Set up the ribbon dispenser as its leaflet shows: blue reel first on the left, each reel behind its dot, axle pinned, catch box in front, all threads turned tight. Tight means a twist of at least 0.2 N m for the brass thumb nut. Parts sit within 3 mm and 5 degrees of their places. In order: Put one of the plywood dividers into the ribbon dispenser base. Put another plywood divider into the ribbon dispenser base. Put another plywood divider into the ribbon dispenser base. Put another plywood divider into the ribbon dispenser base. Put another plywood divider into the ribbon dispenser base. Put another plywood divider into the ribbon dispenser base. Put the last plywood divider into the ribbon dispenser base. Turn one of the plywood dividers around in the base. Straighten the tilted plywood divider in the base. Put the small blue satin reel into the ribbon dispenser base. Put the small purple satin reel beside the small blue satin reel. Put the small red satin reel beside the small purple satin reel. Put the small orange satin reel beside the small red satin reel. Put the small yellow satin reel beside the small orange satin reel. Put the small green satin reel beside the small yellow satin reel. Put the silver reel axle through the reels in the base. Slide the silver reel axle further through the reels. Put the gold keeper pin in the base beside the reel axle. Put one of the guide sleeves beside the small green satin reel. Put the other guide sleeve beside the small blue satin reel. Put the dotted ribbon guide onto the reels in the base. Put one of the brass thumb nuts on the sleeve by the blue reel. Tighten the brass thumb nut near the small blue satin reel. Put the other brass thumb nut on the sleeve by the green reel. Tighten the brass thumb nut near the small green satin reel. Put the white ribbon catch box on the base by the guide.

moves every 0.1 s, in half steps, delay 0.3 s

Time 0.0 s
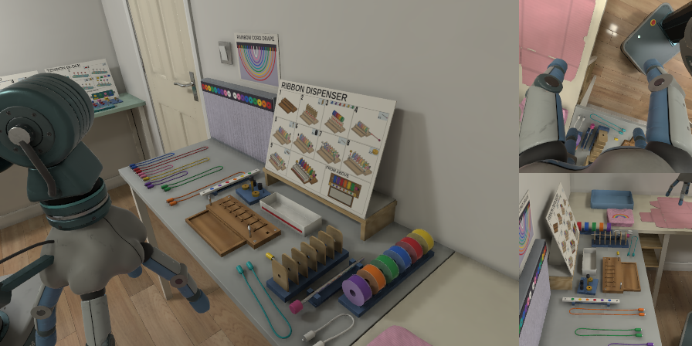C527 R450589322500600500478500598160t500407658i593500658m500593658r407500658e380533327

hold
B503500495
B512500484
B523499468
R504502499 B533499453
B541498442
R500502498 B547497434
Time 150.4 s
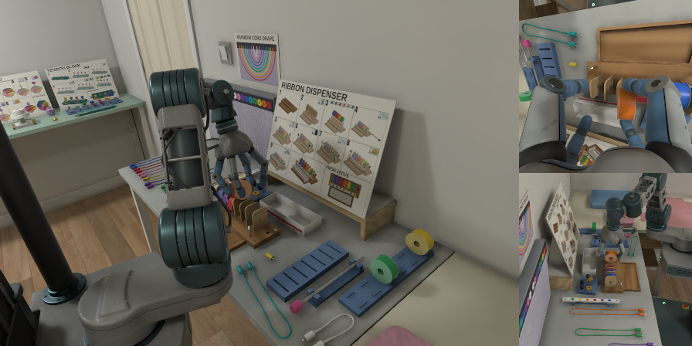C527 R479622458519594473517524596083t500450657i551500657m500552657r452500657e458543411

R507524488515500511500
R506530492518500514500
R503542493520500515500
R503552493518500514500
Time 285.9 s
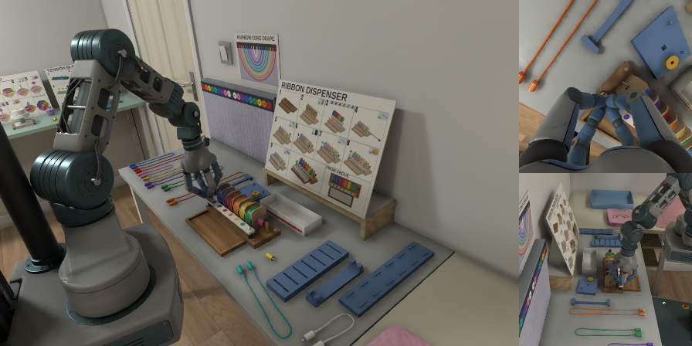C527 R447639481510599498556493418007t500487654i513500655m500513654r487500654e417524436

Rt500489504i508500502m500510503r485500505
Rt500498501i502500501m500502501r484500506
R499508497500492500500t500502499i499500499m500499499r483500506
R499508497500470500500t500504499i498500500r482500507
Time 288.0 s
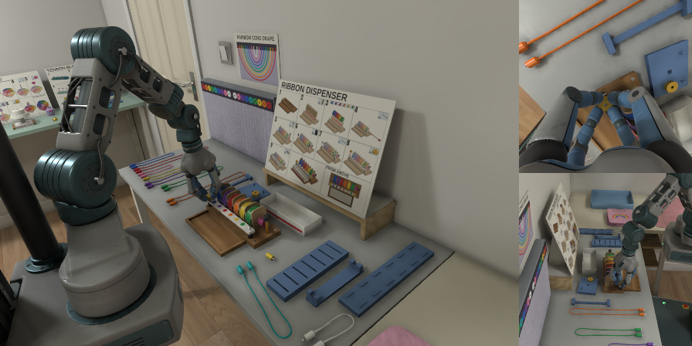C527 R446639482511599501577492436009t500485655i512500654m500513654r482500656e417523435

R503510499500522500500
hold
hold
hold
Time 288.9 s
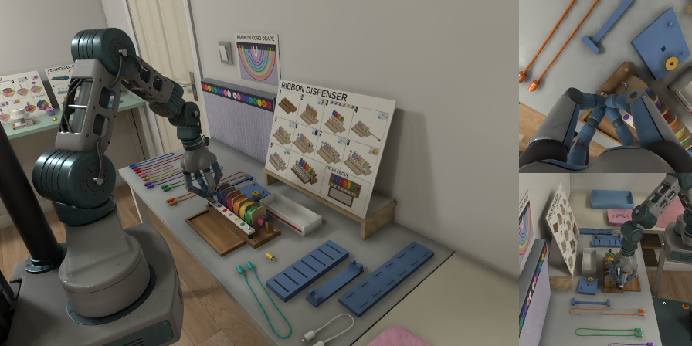C527 R447639482510599498557493418007t500487654i513500655m500513654r487500654e417524436

R501508498t500486505i513500504m500512504r486500505
R499494497t500490504i504500502m500504502r486500506
R499474497t500497501i503500500m500502500r481500507e487494484
R507456503500496500500t500500499i501500499r489500503
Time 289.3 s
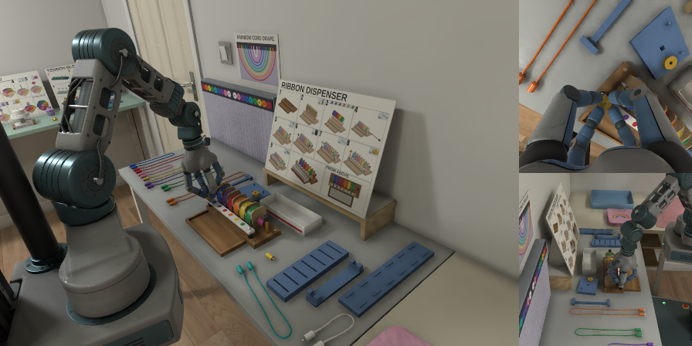C527 R447639482510599498556493417030t500475657i524500658m500524657r484500653e418524436

R519450506499488502500t500502498i501500499r499500499
R548460514498472504500r505500498
R580472522498452506500t500501500
R603480528499436508500
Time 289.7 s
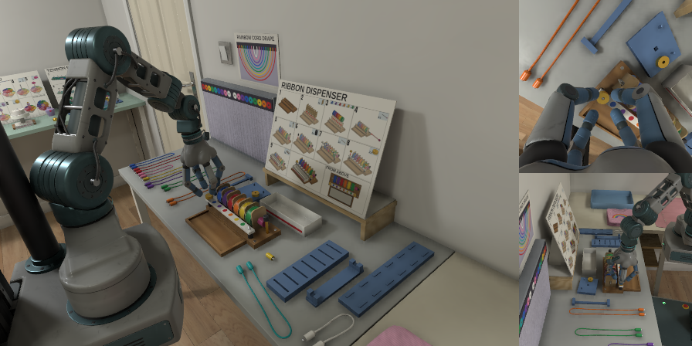C527 R449631482510600498559493419034t500473658i527500657m500526657r468500659e417522433

R617482531498430510500
R616494529498430510500
R604512526499434508500
R570544518500454506500
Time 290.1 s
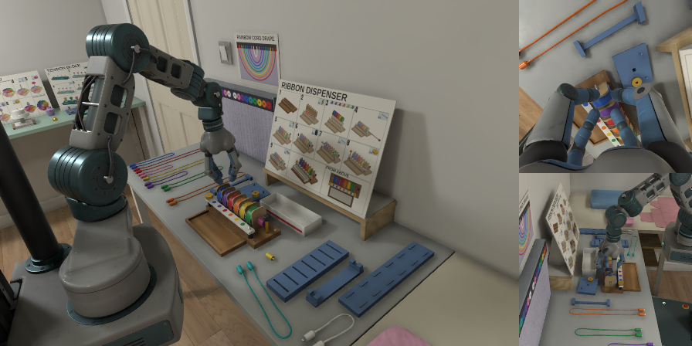C527 R468626487505600500587496450034t500474658i527500657m500526657r473500658e431523436

R535572510501480503500
R509574504
R500558500
R498532499501500498500e500518511
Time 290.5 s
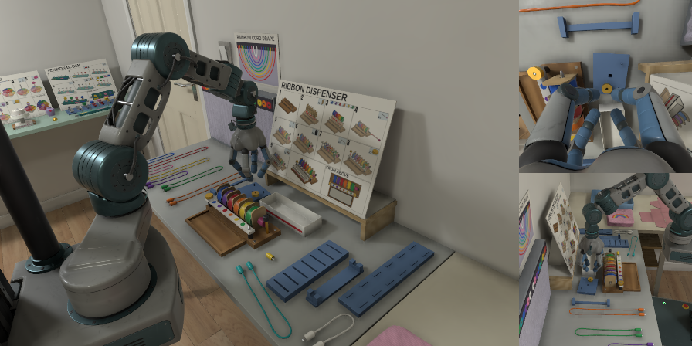C527 R484634491499600500598500482033t500474658i527500657m500526657r473500657e447531443

R500512500
hold
R501500498
hold
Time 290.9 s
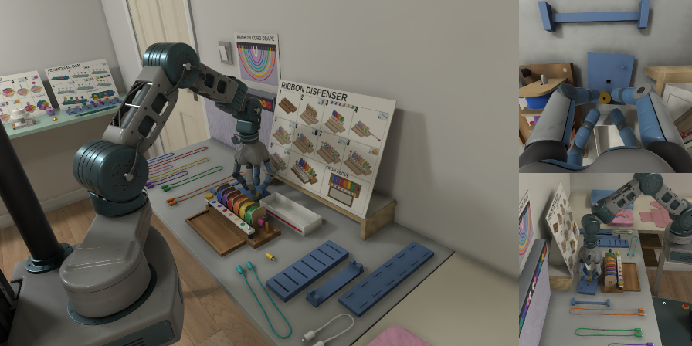C527 R484642492500600500598500482033t500474658i527500657m500526657r473500657e448535445

hold
hold
R498512499
R496522500500502500500
R496528500
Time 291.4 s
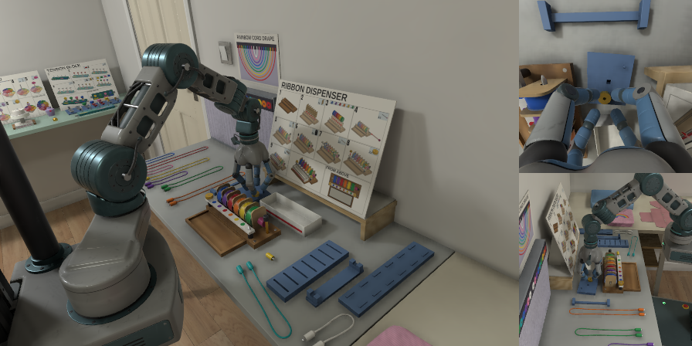C527 R484642491500600500598500482033t500474658i527500657m500526657r473500657e448535445

R498524499
R501514498
hold
hold
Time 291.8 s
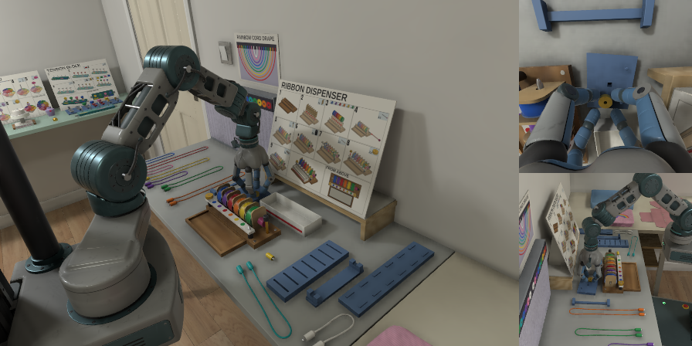C527 R483647492500600500598500481033t500474658i527500657m500526657r473500657e449537447

Rt500505500i496500500m500495500r505500500
hold
R500502500t500505500i496500500r505500500
Rt500505500i495500500m500495500r505500500
hold
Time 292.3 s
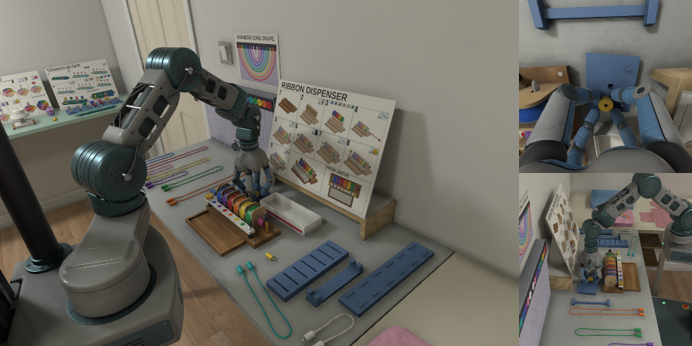C527 R483648491500600500598500481030t500476658i525500657m500525657r475500657e449537447

Rt500502499i498500499m500497499r503500499
Rt500503498i496500498m500494497r505500497
hold
Rm500495497r504500498
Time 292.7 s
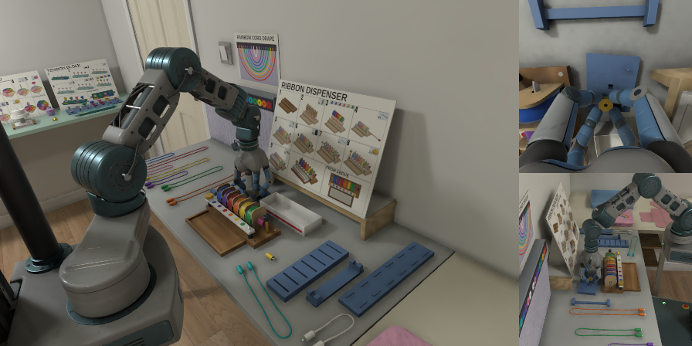C527 R483648491500600500598500481023t500480658i521500658m500521658r479500658e449537447

hold
hold
R500482500
R500458500
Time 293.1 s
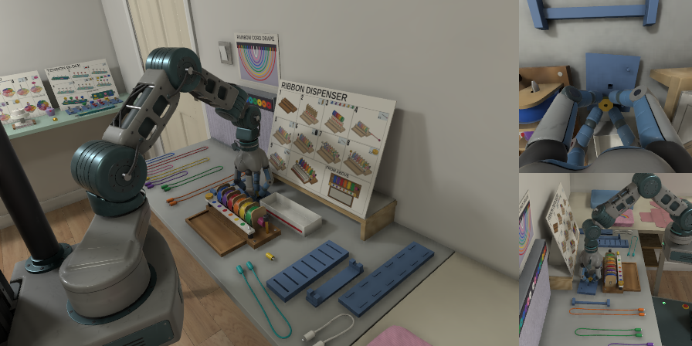C527 R483648491500600500598500481022t500480657i521500657m500521657r480500657e449537447

R500430500
R499416491500498500500
R499418456499482502500
R498432417499464502500
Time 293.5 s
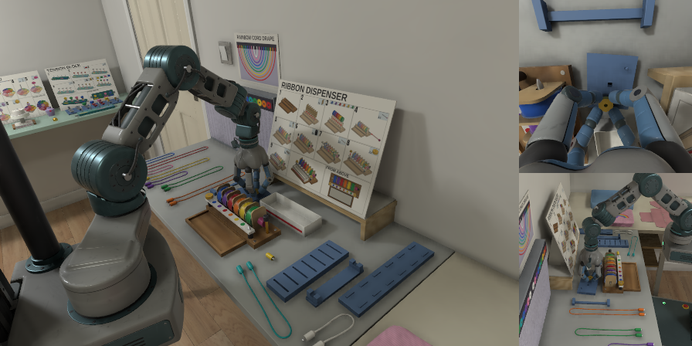C527 R483642491500600500598500481022t500480657i521500657m500521657r480500657e447533444

R496462384500450500500
R493490365498440499500e468456426
R493504356497438501500e469464429
R492504358497438501500
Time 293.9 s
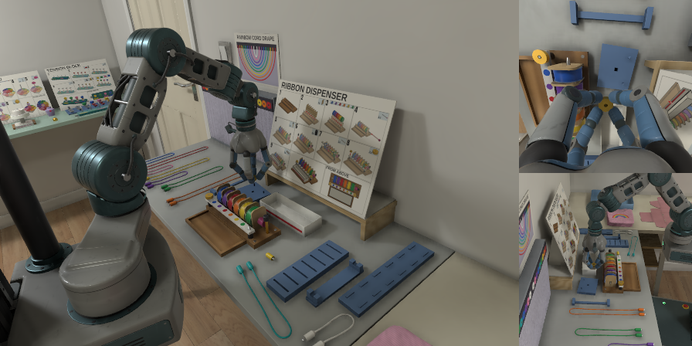C527 R483627480500600501600500498022t500480657i521500657m500521657r480500657e442521432

R493504370498444499500
R495508387498452499500
R495516422497466501500
R499522456497480501500
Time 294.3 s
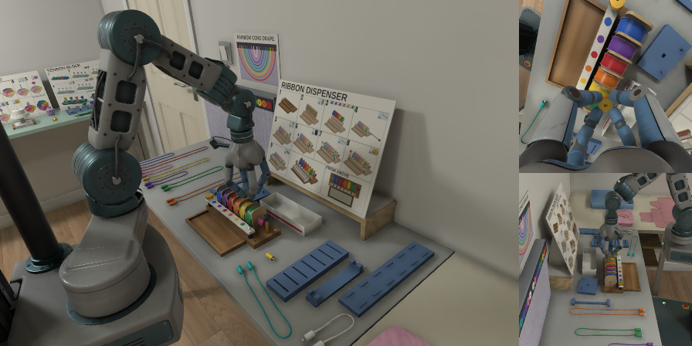C527 R481627451500600501591499541022t500480657i521500657m500521657r480500657e435514417

R501516483
R500506494
hold
hold
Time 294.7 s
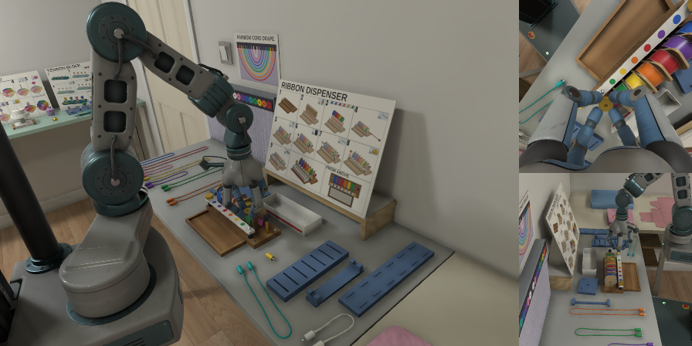C527 R481630437500600501580499560022t500480657i521500657m500521657r480500657e436513414

hold
R498512499
R496524498
R495528496501500503500
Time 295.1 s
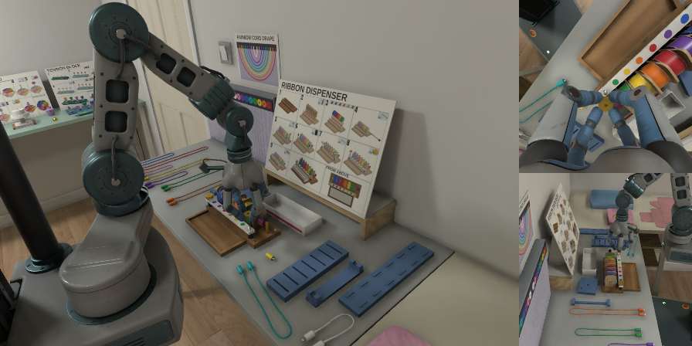C527 R481630436500600500580500560022t500480657i521500657m500521657r480500657e436513414

R497524497
R499520497502502501500
R498518499
R500516500
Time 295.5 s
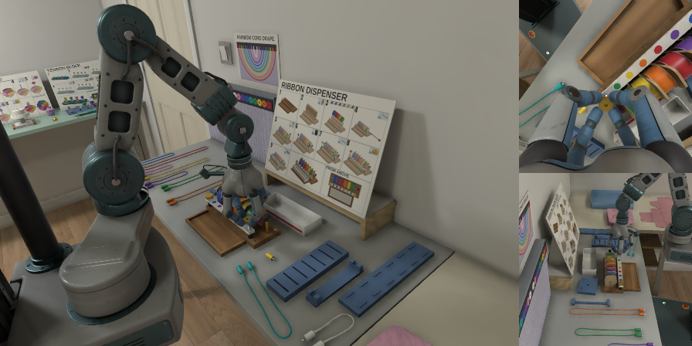C527 R480636436499600501580500560022t500480657i521500657m500521657r480500657e440514415

R500514500
Rm500497499
hold
R500504500
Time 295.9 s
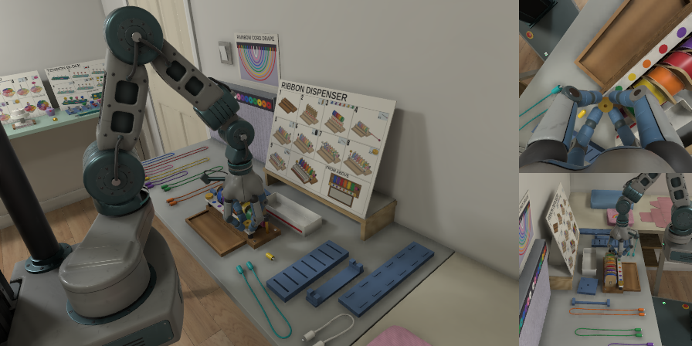C527 R480639436499600501581500559022t500479657i521500657m500520656r480500657e442515416

hold
hold
hold
hold
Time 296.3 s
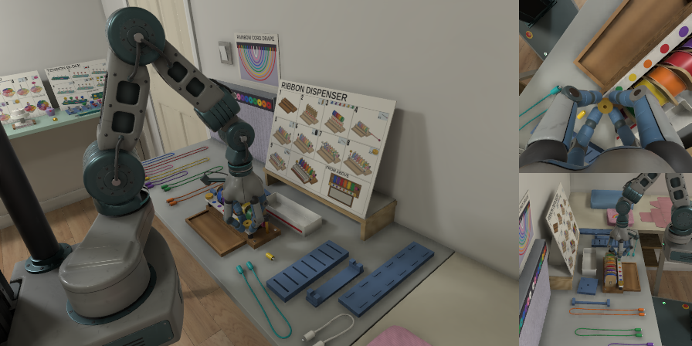C527 R480639436499600501581500559022t500479657i521500657m500520657r480500657e442515416

hold
hold
R500494500
R500484500497498501500
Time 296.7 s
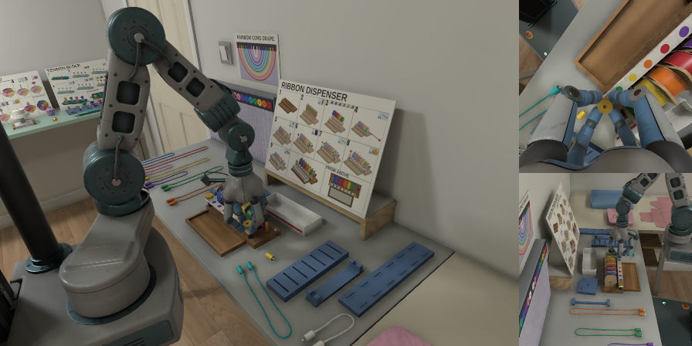C527 R480639436499600501581500559022t500479657i521500657m500521657r480500657e442515416

R501478503493498506500
R503478503487496510500
R507480505484496513500
R505482504486496514500
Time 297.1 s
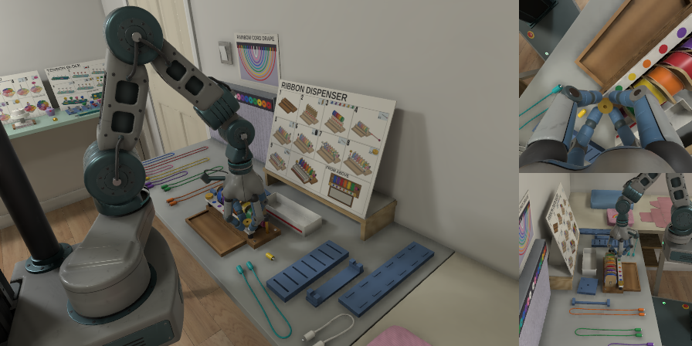C527 R480636436497600499580503560022t500479657i521500657m500521657r480500657e441515416

R504488502
R502496501497498503500
R500500500
hold
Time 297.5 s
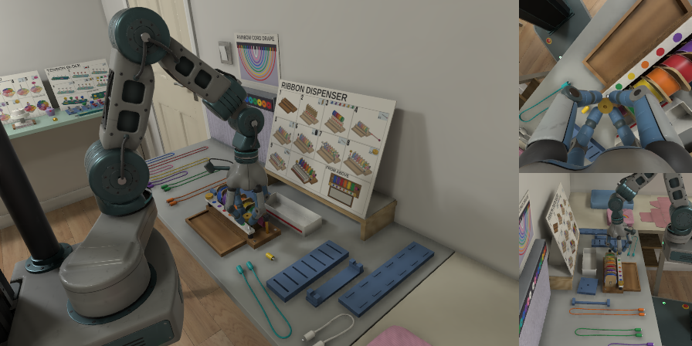C527 R480633436490599490578514561022t500479657i521500657m500521657r480500657e444516419

hold
hold
hold
R500510500
R500522500
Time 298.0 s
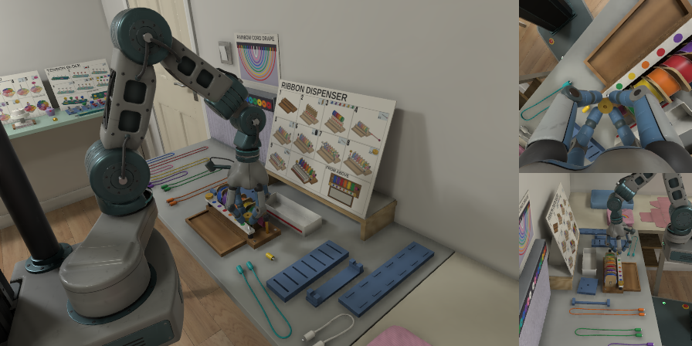C527 R480633436489599489578515561022t500479657i521500657m500521657r480500657e444516419

R500526500
R500522500
R500516500
R500512500
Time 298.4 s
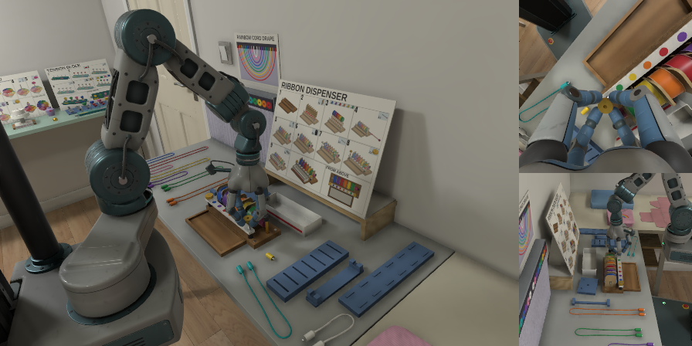C527 R480636436489599489578515561022t500479657i521500657m500521657r480500657e446517420

R502512501
R500510500
R500506500
hold
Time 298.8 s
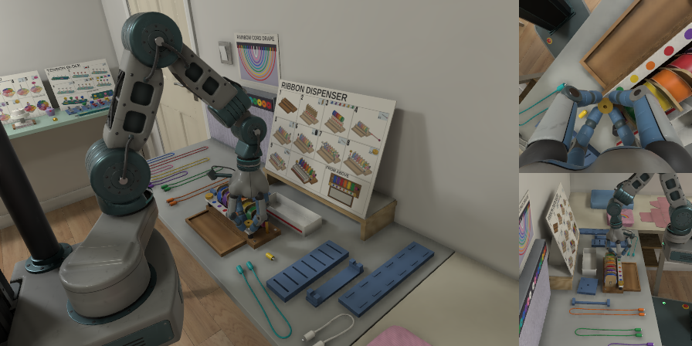C527 R480640436489599489578515561022t500479657i521500657m500521657r480500657e448518421

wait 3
Rt500502499i498500499m500498499r502500499
Rt500501500i499500500m500499500r499500500
Rt500498500i502500500m500502500r498500500
hold
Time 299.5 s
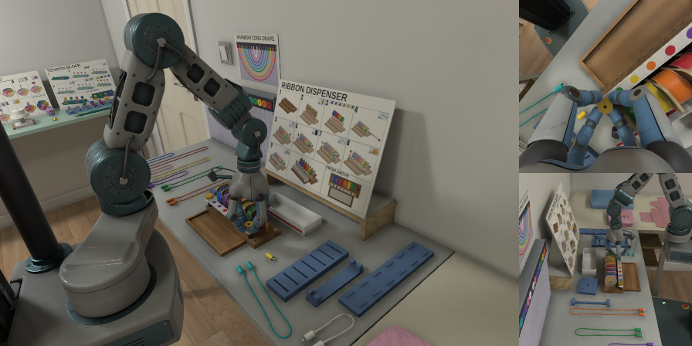C527 R480640437489599490578515561022t500479657i521500657m500521657r480500657e449519422

hold
hold
R501500498503502497500
R499498497508504490500i502500501
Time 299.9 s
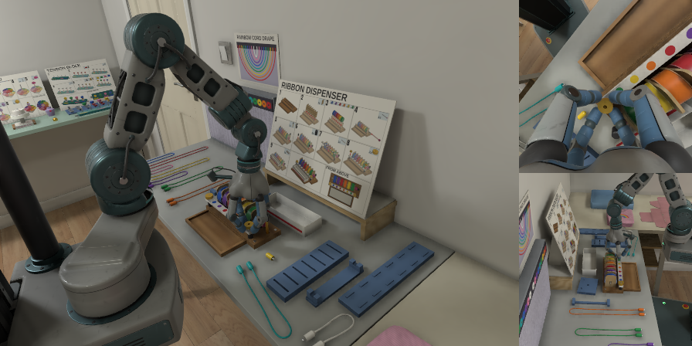C527 R480640437489599490578515561026t500478657i522500656m500523657r478500657e449519422

R498496499512504486500
R496494498515504485500
R498494499511504489500t500499500i499500500r499500500
Ri499500500
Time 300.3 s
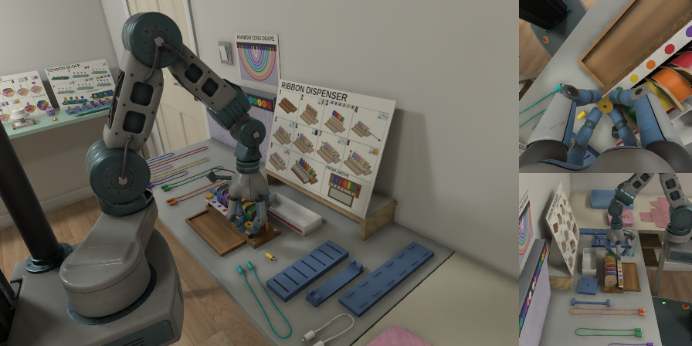C527 R481640436493600494579509560026t500477657i523500657m500523657r478500657e446517419

R500500500501500498500i500500501
Ri501500500m500501500
hold
hold
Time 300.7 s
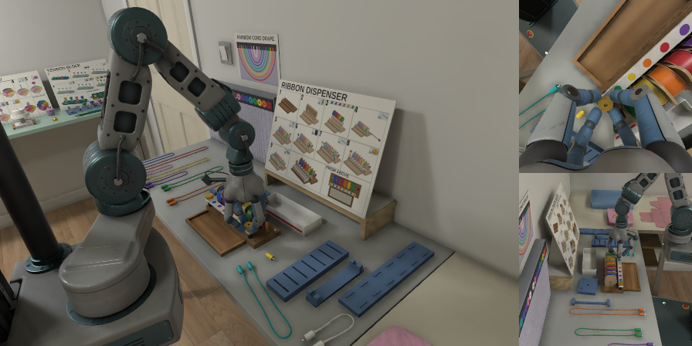C527 R480639437500600500581500559027t500477657i523500657m500523657r477500657e443516417

hold
Rt500499500i501500500m500501500r498500500
hold
R501490498500498500500
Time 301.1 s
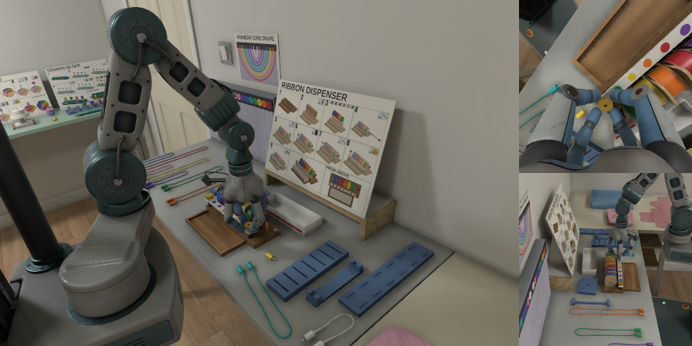C527 R480639436500600500581500559028t500476657i524500657m500524657r477500657e443516417

R503474493500492500500t500499500
R504472476500474500500
R508486449500446500500e486494477
R515502443500430500500e500500480
R517512459500430500500e517504490
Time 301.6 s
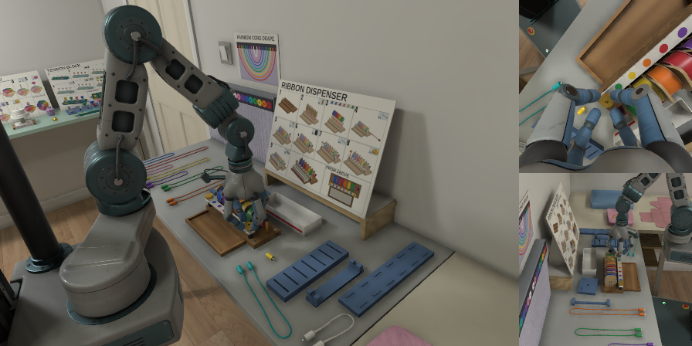C527 R481635434500600500575500566030t500475657i525500657m500525657r475500657e440514415

R519518480498436499500
R517522496498444499500
R510518506498452499500
R498510514500456500500
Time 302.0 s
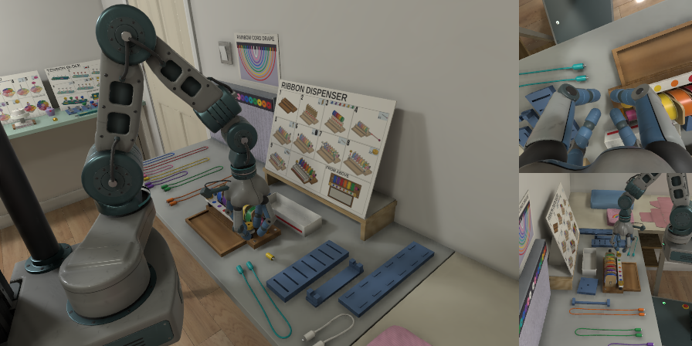C527 R484637426500600501535499593031t500475657i525500657m500525657r475500657e442514412

R482504512500490500500
R463502500500548500500e466500499
R449502498500592500500e453502498
R438500509501606503500m500502501e449502498
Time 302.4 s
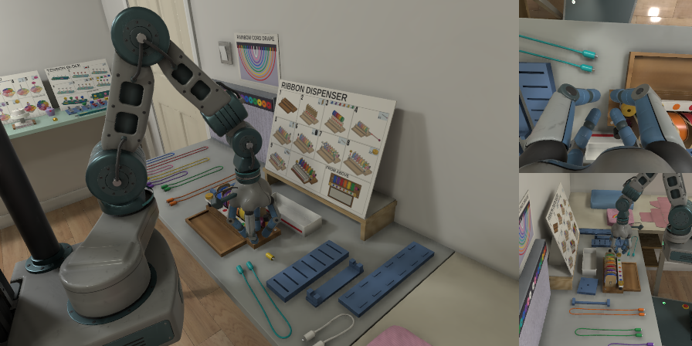C527 R484640428500600500511500599030t500475657i525500657m500524657r475500657e445515414

R441500528501606503500e455502505
R454500544502606501500m500507503
R470502552502608501500m500510504
R487502557502608501500m500512505
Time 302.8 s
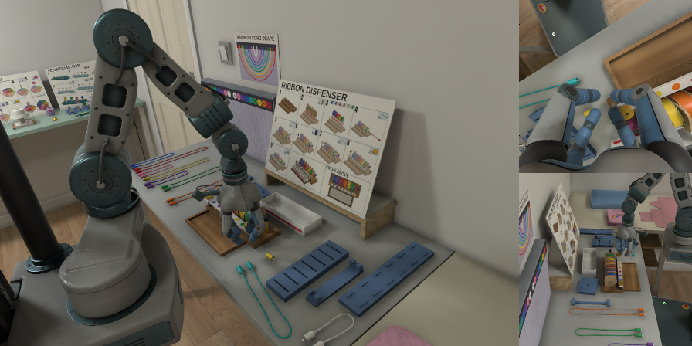C527 R475640428500600500573500568024t500475657i525500657m500518655r475500657e436516413

R488502540m500514505
R469502511502480501500m500515506
R475502461502418501500m500514505
R506500412500398500500m500504501
